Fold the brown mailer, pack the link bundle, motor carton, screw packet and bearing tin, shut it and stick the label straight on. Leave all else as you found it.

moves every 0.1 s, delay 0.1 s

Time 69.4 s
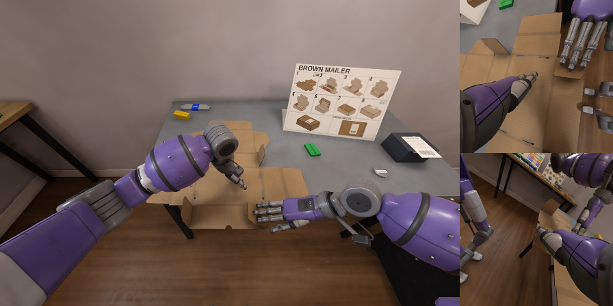C549 R544625291500600500402500519028t555604574i526641600m504653603r482645597e616557238 L490619314459582461441443443029t555396575i527357597m504346601r482355597e432576283 E500549

R501467493499509500500
R495472494499508500500 Lm500501500
R497487497500504500500
Lm500502501
hold
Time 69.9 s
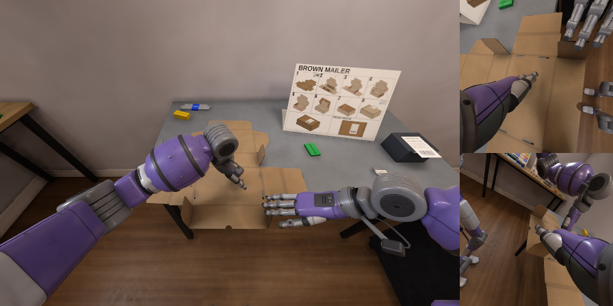C549 R546611288500600501405500531028t555604574i526641600m504652605r482645597e622542235 L490619314459582461441443443029t555396575i527357597m504346600r482355597e432576283 E500549

Lm500501500
Lm500499500
L499507499m500499499
R498502499 Lm499502504
R485508487500500502500 Lm499501502
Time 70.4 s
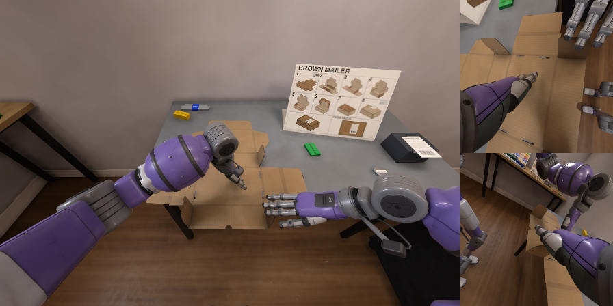C549 R546611288500600501405500531028t555604574i526641600m504652605r482645597e622542235 L490619314459582461441443443029t555396575i527357597m505346600r482355597e432576283 E500549

R470514474501501505500
R463518467502501506500 Lm499503503
R463522468502502505500
R467530472501506503500
R473538478500509502500 Lm499503504
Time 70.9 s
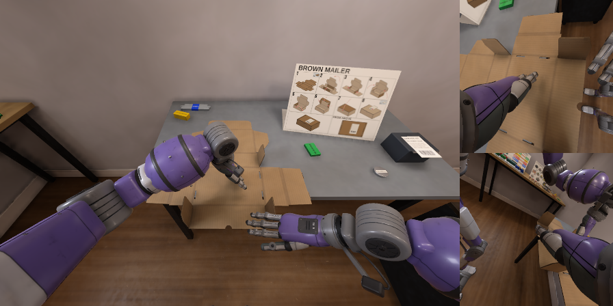C549 R532619275493600503406493533028t555604574i526641600m504652605r482645597e619552231 L490619314459582461441443443029t555396575i527357597m504346601r482355597e432576283 E500549

R481546486500508501500 Lm499503504
R488549492501506500500
R495551498
R499548502
R501532506500500500500
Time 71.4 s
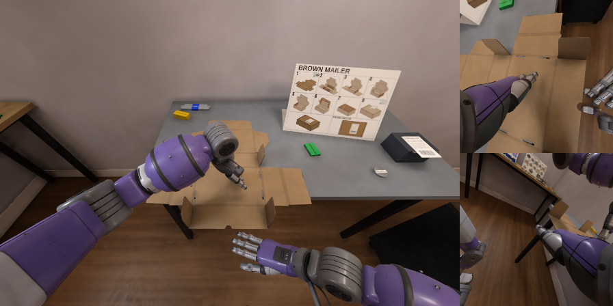C549 R522642268492600504411491544028t555604574i526641600m504652605r482645597e608572221 L490619314459582461441443443029t555396575i527357597m504347602r482355597e432576283 E500549

R501515509
R500506514
R500501517 Lm500503503
R501496514
R501492509
